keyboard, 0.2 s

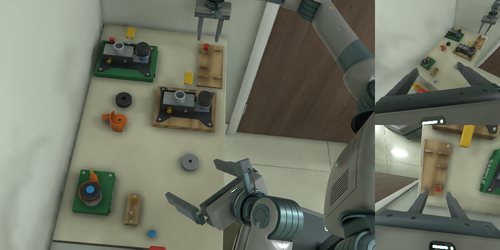R 182 1194 1184, 0 100 1, -100 0 6, 58. L 92 856 405, -46 68 57, 78 0 63, 128. Base. Camera 2049, 7 84 54, 100 -8 0

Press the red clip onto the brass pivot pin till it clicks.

R> f3
